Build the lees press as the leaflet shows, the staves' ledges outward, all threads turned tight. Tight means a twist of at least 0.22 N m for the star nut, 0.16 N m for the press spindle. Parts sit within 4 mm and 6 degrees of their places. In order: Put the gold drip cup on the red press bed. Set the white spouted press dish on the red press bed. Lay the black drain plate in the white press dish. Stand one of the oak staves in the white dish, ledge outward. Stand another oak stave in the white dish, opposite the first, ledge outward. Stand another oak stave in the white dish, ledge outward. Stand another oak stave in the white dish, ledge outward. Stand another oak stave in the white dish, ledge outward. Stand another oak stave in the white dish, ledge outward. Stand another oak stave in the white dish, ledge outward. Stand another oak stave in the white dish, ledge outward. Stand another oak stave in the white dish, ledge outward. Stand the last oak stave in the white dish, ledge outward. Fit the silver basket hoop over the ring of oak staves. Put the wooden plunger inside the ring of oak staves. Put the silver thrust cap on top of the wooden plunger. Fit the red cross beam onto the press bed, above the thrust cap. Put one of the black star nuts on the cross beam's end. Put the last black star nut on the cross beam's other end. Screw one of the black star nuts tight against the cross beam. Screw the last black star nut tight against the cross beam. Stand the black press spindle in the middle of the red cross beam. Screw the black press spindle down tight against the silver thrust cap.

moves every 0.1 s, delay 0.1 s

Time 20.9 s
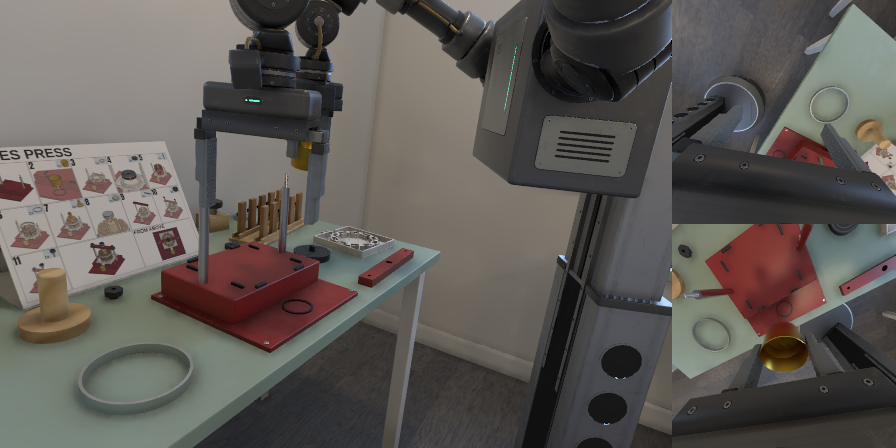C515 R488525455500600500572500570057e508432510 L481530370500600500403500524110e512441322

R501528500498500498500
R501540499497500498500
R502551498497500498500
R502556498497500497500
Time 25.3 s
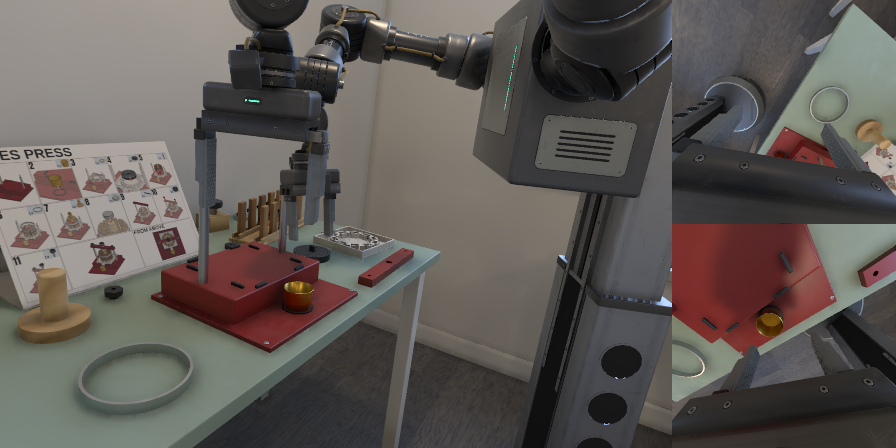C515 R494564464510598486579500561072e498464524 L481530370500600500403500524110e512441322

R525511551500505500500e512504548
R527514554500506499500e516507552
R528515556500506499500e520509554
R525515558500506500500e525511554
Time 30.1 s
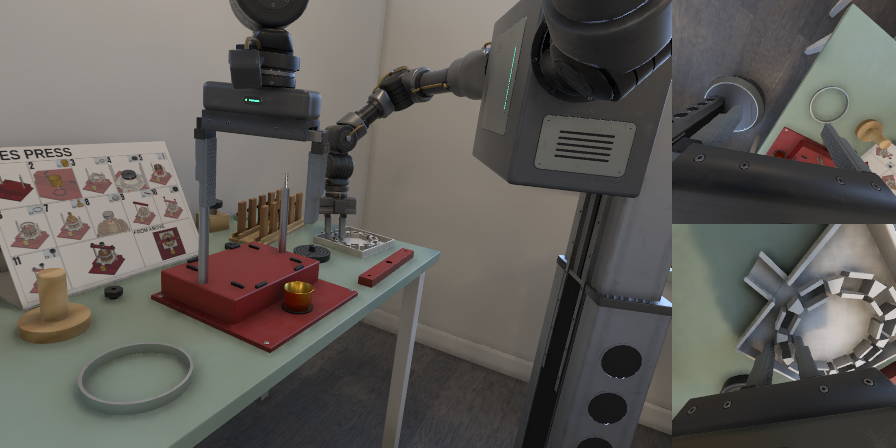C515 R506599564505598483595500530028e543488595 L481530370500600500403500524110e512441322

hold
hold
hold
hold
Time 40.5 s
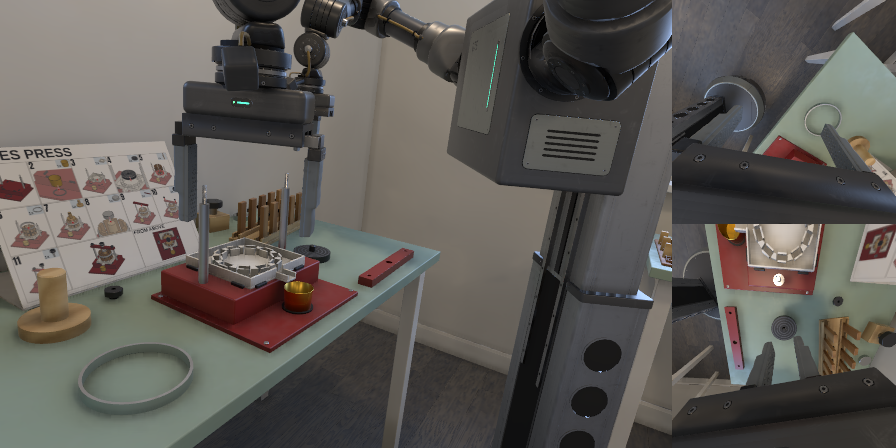C515 R483530517500600500403500524028e508440569 L480530358500600500401500514110e517441314

hold
hold
R500507501500500500497
R502516504
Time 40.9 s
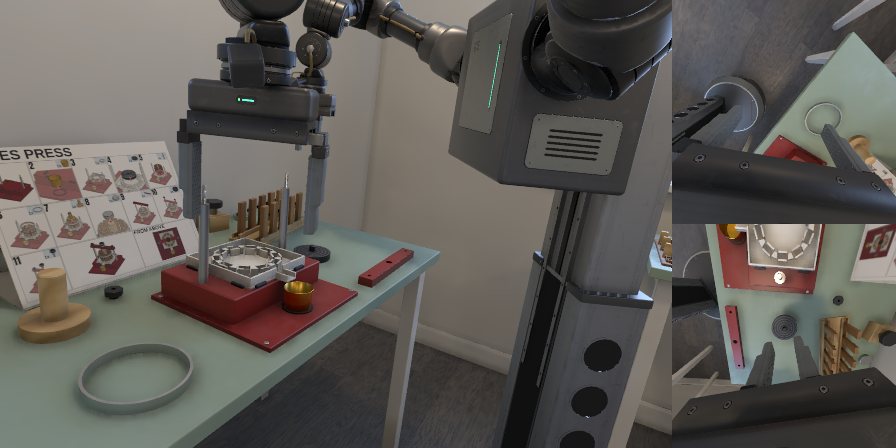C515 R483530517499600500403500524028e508440569 L481530359500600500401500514110e517441314

R505531509
R507544514
R508555517
R507560518500500500500e497540510
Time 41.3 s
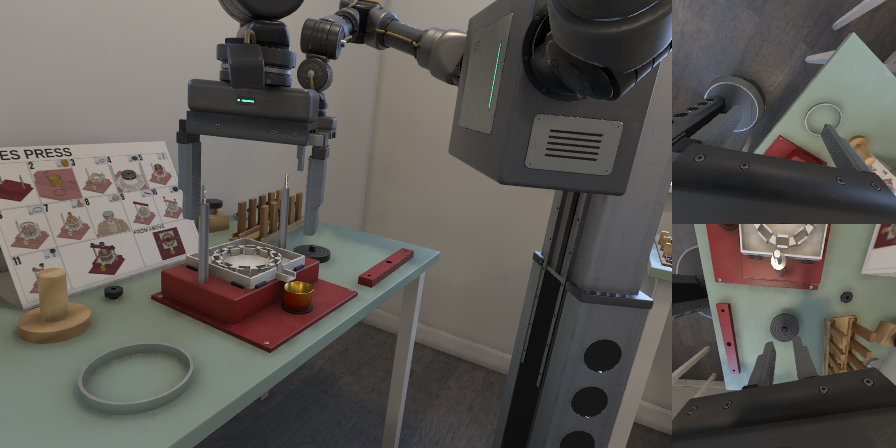C515 R485545521500600500403500524025e506449572 L481530359500600500401500514110e517441314

R508561518e499540510
R509561518e501542509
R509557517500500500500e506547512
R507549516e509544512 Le500502500
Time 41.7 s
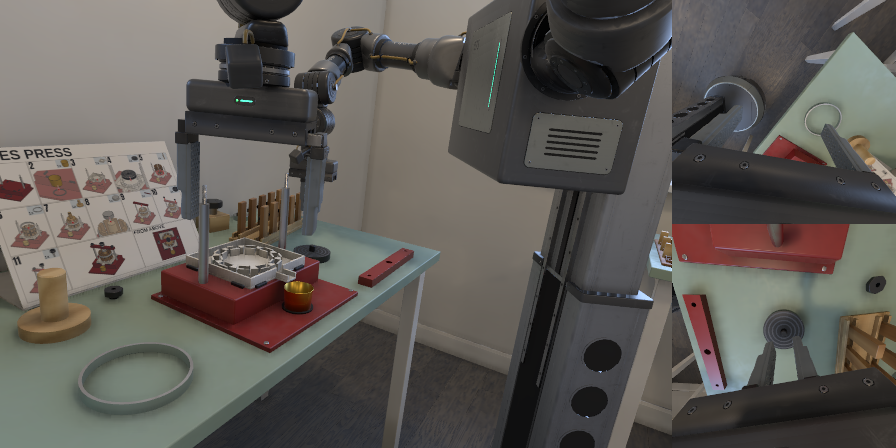C515 R489571529500600500403500524025e505467577 L481530359500600500401500514110e517441314

R506536512
R503523507
R501510502
hold
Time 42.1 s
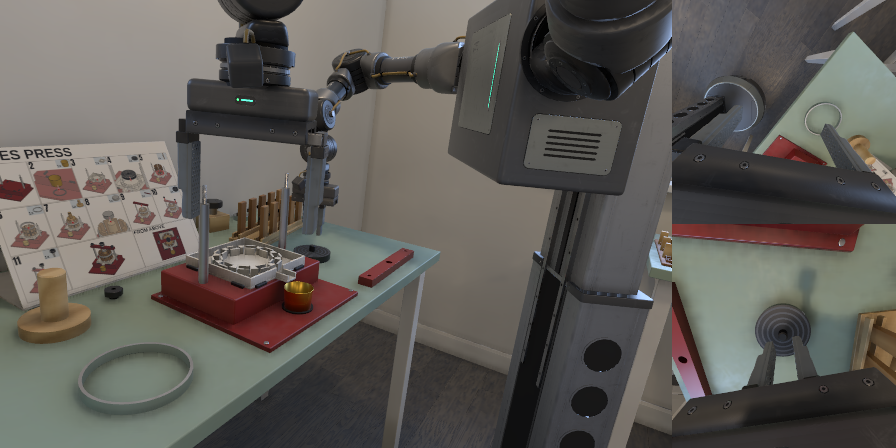C515 R490585534500600500403500524025e508480580 L481530359500600500401500514110e517441314

hold
hold
hold
R501505500
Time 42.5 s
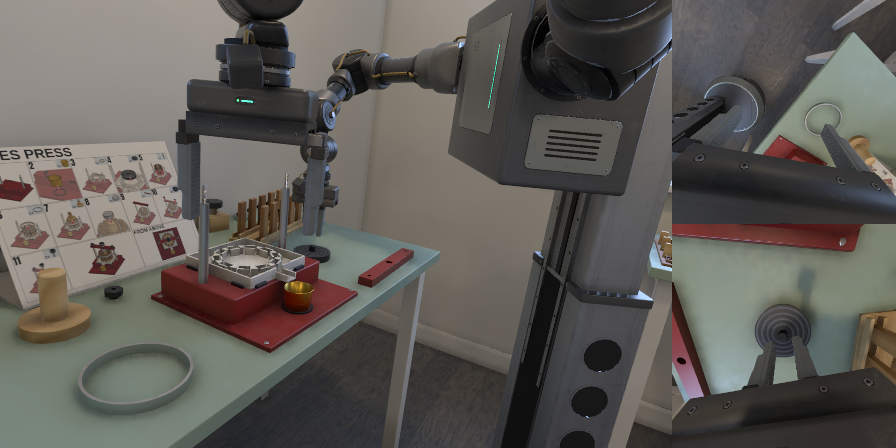C515 R490585534500600500403500524025e508481580 L481530359500600500401500514110e517441314

R502511500
R502518500
R501522501500501500500
R500520501
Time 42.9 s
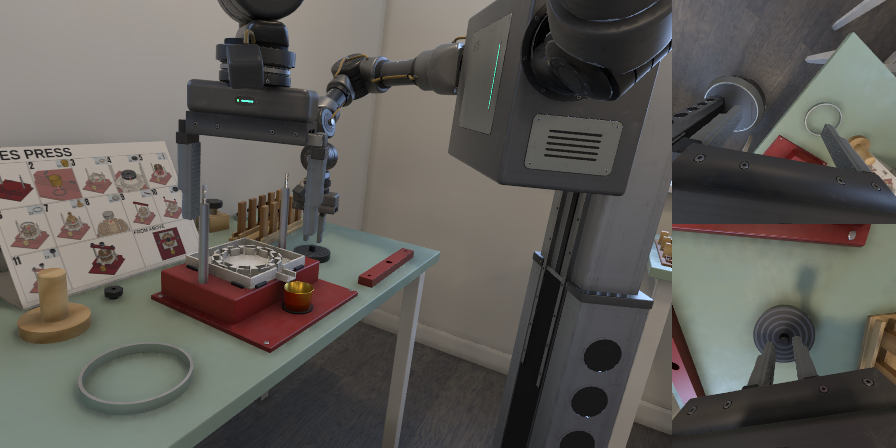C515 R491591534500600500403500524025e508484580 L481530359500600500401500514110e517441314

R501515500
hold
R500501500
hold
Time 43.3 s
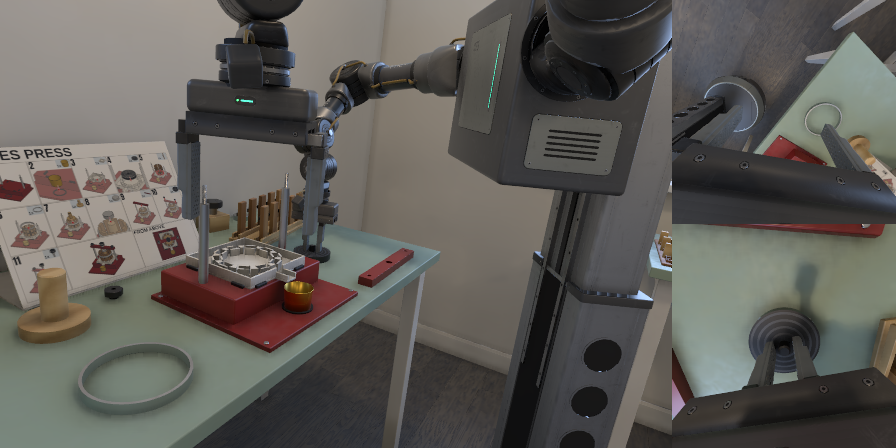C515 R491596534500600500403500525025e508488579 L481530359500600500401500514110e517441314

hold
hold
R500500500500500500475
hold
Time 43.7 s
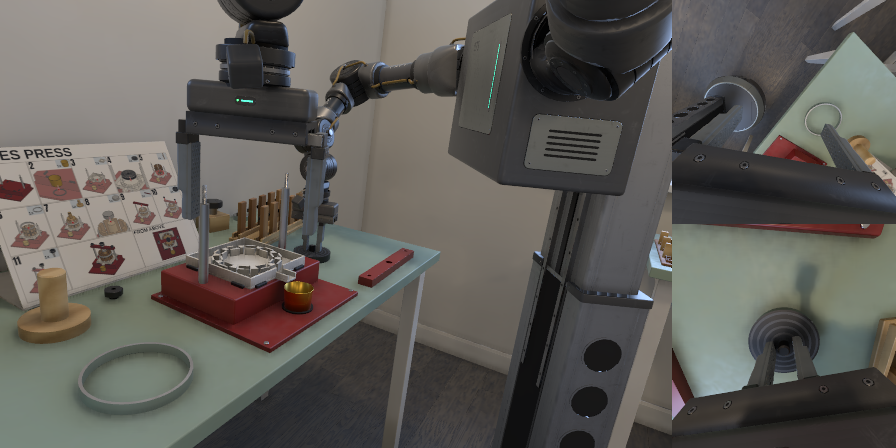C515 R491596534500600500403500525025e508488579 L481530359500600500401500514110e517441314

hold
hold
hold
hold
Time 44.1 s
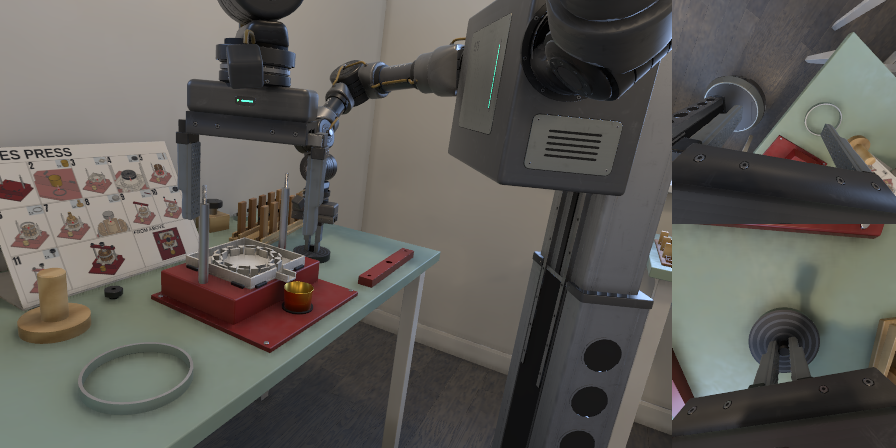C515 R491596534500600500403500525015e508488579 L481530359500600500401500514110e517441314

R500497500
R500490500
R496479499500499500500
R489469496500498500500
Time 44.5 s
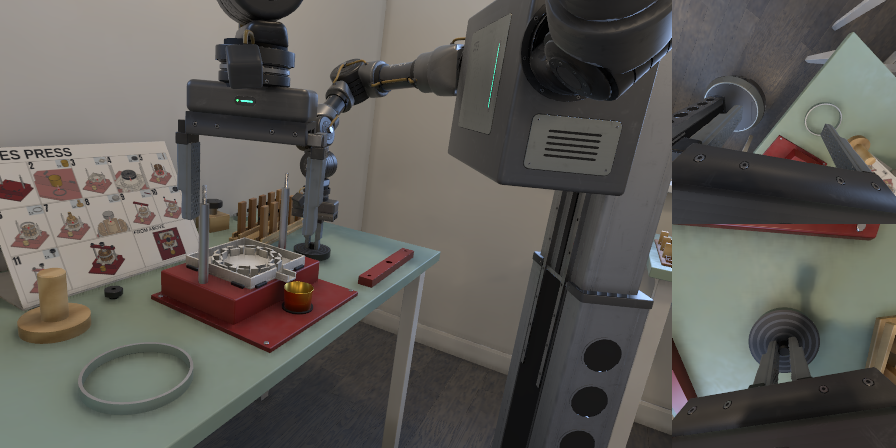C515 R491593534500600500403500524015e508487579 L481530359500600500401500514110e517441314

R480466493500497500500
R471470490500497500500
R462475487500497500500e480480481
R456481485500497500500
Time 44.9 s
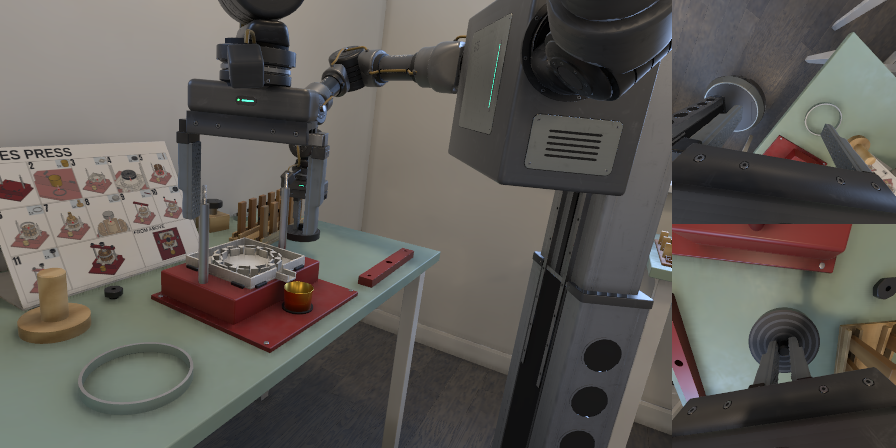C515 R481580530500600500402500521015e505479577 L481530359500600500401500514110e517441314

R452482483500497500500
R449482482500497500500
R451481478501497501500
R458480470501497501500
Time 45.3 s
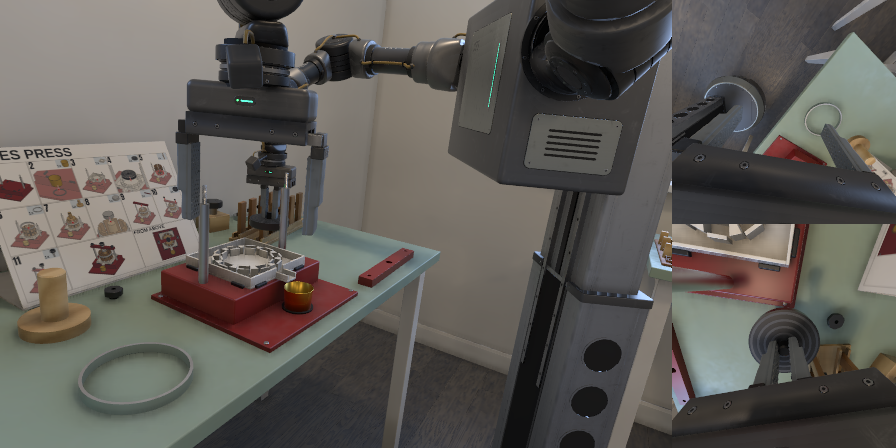C515 R461573522501600499401501516015e496473565 L481530359500600500401500514110e517441314

R471479462500497501500
R485479454500496501500
R499480450500496500500
R509480445500497500500
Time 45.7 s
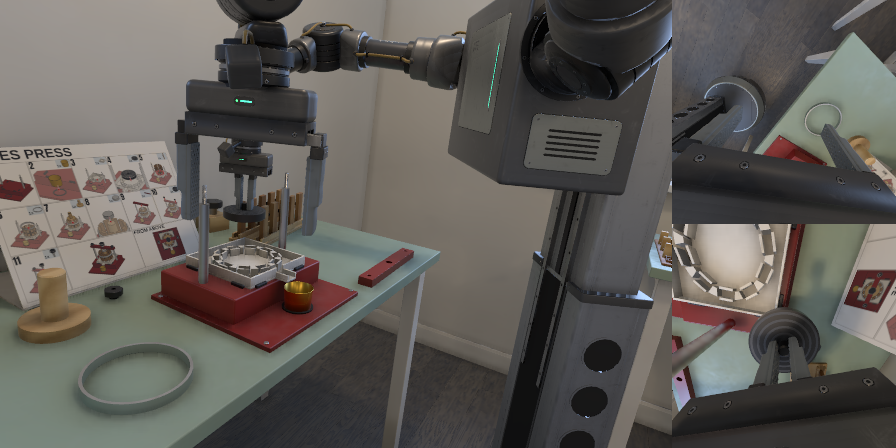C515 R451564505500600500401500511015e488469548 L481530359500600500401500514110e517441314

R514483448500497500500e490489466
R514487451500497500500e492490469
R512495457500497500500e493496470
R510508461500497500500
